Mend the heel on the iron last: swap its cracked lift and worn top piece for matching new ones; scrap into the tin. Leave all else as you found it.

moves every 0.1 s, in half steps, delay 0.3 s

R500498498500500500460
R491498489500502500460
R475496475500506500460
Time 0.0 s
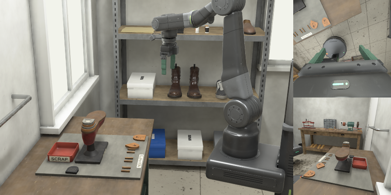C519 R527622705500600500539500592110e579534634

R452500458500514500462
R430510440500522500500
R417520432500528500500
R414526428500534502500
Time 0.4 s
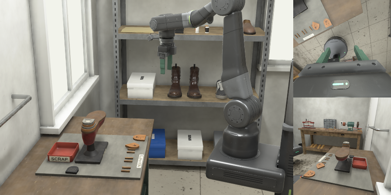C519 R519622698500600500546500589062e578534633

R414528426500538502500
R414528426500542500500
R412528427498544500500
R412528429498544502500
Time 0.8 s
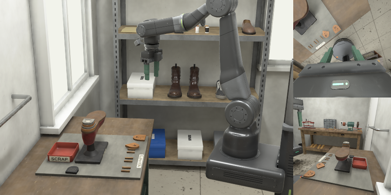C519 R500628682501600501568499573062e570535631

R414528428500544502500
R414528426500546502500
R414528428500546502500
R414528428498544502500
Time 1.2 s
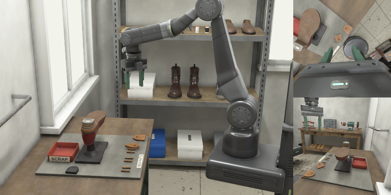C519 R482633668501600500587499550062e558539629

R414528428498540502500
R414528428500538502500
R416530430500536502500
R419532432498530500500
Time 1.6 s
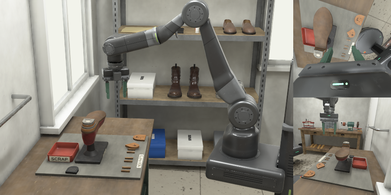C519 R463640652500600500598500519062e544545625

R432532444498524500500
R451530460500516502500
R473520477500508502500
R491508491
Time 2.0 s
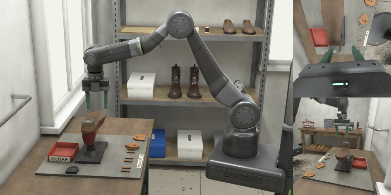C519 R444648636501600500600499494062e529555619

R502500500
hold
hold
hold
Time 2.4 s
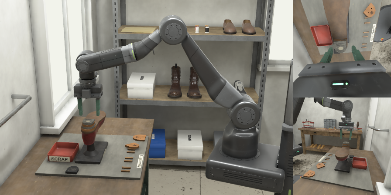C519 R441650634500600500600500491062e526558618

hold
R504496501
hold
R504498501
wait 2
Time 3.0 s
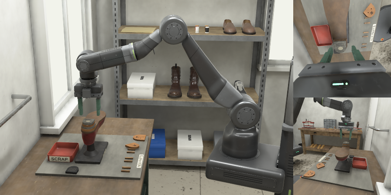C519 R441650634500600500600500492062e526557618

R496512501
R492526497
R492528497
R496522499
R498516500
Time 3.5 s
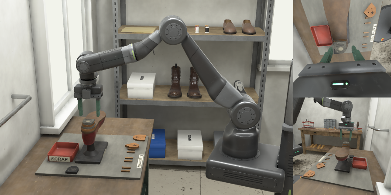C519 R440653634500600500600500492062e524559618

R500512500
hold
hold
R504498499500502500472
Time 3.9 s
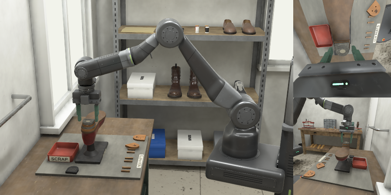C519 R439658634500600500600500492062e522561618

hold
R502498502
hold
hold
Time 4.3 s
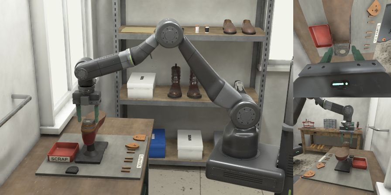C519 R439658634500600500600500491053e522561618

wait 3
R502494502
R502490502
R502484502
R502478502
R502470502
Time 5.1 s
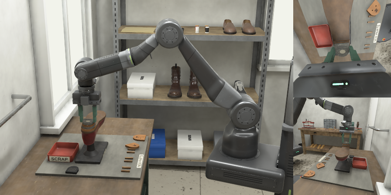C519 R439658634500600500600500491045e522561618

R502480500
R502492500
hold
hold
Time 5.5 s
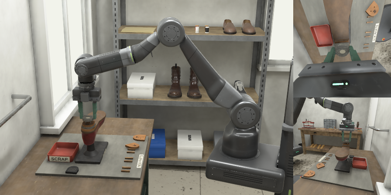C519 R439653634500600500600500491046e524560618

hold
R482492504
R459486509
R432494517
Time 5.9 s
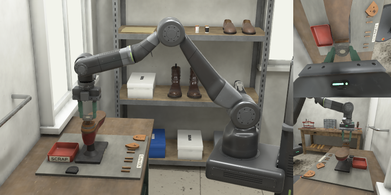C519 R439653634500600500600500491045e524560618

R412506521
R414526519
R427544515
R445566513
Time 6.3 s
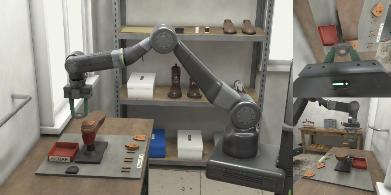C519 R425652637501600500600499491045e513572619

R461586511
R477600507
R490600503
R498584500
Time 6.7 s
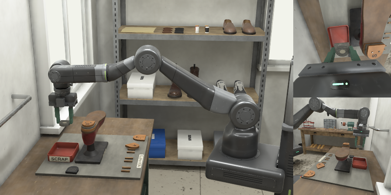C519 R411667640501600500600499491045e500591621

R502560500
R504530499
hold
R502498502
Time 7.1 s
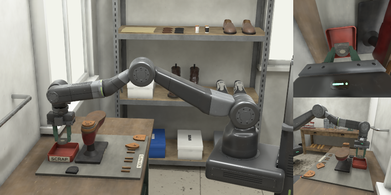C519 R410686640501600500600499491045e496600621

R502498502
R502502502
R502518500
R500538498
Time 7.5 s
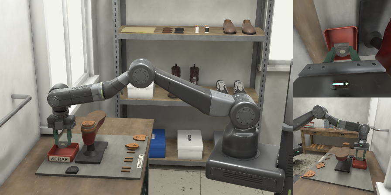C519 R410687640500600500600500491045e496601621

R500542498
R502536500
R504526501
R502518502498498500510
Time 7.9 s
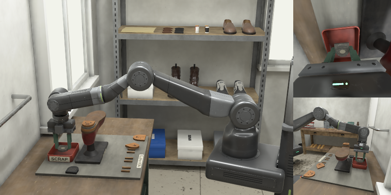C519 R409695640500600500600500491045e495605621

R502506500498498500508
hold
hold
R502498502
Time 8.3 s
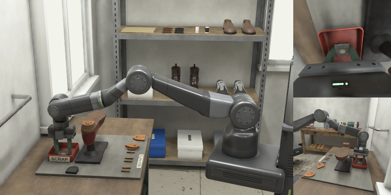C519 R409699640500600499600500492045e494607621

hold
hold
hold
hold
hold
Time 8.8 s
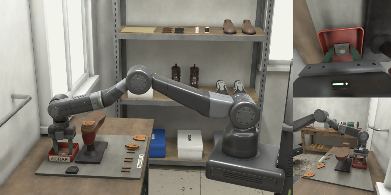C519 R409699640500600499600500492053e494607621

R502484502
R502470502
R502458500
R502450500500500500511
R502434500
R502416502
R506400501
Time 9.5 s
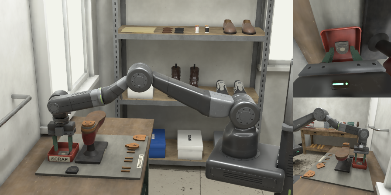C519 R409691640501600500600499492053e495603621

R510390499
R522392497
R535400493
R555422489
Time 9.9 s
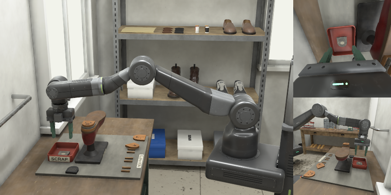C519 R410673640500600500600500492064e499593621

R571448487
R589474485
R598494481
R583508483
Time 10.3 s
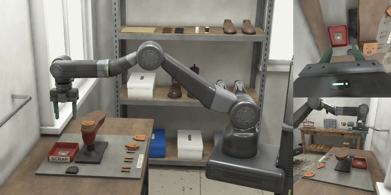C519 R419654638500600500600500492064e510575620

R557514491
R530512496
hold
hold
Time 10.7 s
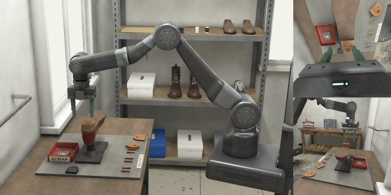C519 R438654634500600500600500492064e523561618

hold
R502512500
R502526500
R502524500
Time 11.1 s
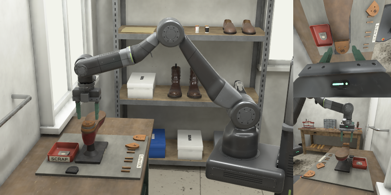C519 R439654634500600500600500492064e523560618

R502516500500502502500
hold
hold
R502498502
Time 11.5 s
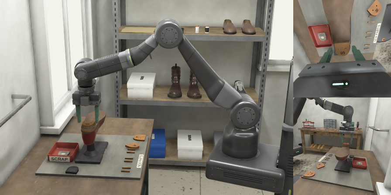C519 R439659634500600500600500491064e522561618

R502498502500498500472
hold
hold
hold
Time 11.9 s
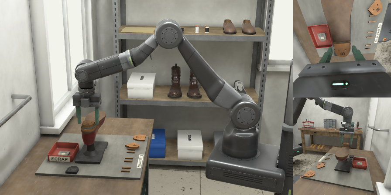C519 R439660634500600500600500491064e522561618

hold
hold
hold
hold
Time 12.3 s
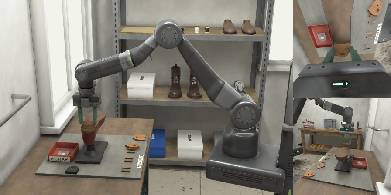C519 R439660634500600500600500492048e522562618

R502492500
R502482500
R502474500
R504470501
R517462504
R533460508
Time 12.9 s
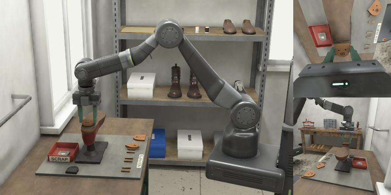C519 R439657634500600500600500492048e523561618

R560474512
R581496518
R587522519
R583544518
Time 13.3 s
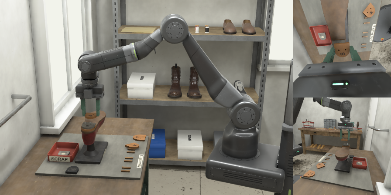C519 R446650635500600500600500492048e530554618

R566566514
R550584510
R531596506
R519602504
